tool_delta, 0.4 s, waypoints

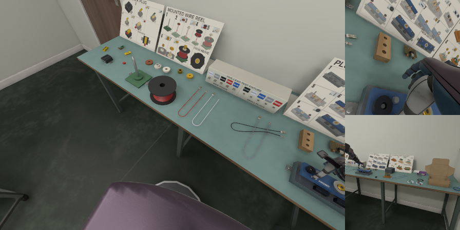R 561 530 106, 0 100 0, 89 0 46, 51, tips 5 -7 102, 13 77 105, 5 37 62, -8 34 56, -18 33 50. Base. Camera 601, 0 83 55, 100 0 0

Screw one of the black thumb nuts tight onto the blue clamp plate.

R499500490500500493478t508516502i500487500m500500500l500500500 B500500500
